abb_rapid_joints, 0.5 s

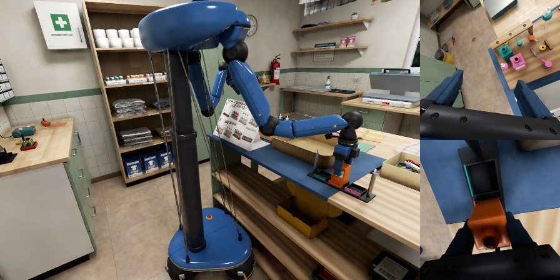R joints 56 21 85 0 -105 33, 351 -610 76, 0 0 -100, 100 2 0, 56. L joints 10 10 145 0 -112 130, 494 288 335, 67 12 -73, -45 -73 -52, 94. Torso joints 796. Base. Camera -523 -1001 555, 46 81 -36, 86 -51 -5
T_ROB_R: MoveAbsJ [55.5,20.6,84.6,0.0,-105.2,33.5], vmax, fine, tool0;
T_ROB_R: g_MoveTo 55.7;
T_ROB_L: MoveAbsJ [9.9,10.0,144.8,0.0,-111.9,129.6], vmax, fine, tool0;
T_ROB_L: g_MoveTo 94.0;
Set_torso [795.9];
Set_base [0.0,0.0,0.0];

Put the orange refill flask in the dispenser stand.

T_ROB_R: MoveAbsJ [55.5,20.6,83.9,0.0,-104.3,33.5], vmax, fine, tool0;
T_ROB_R: g_MoveTo 68.7;
Set_base [0.0,0.2,0.0];
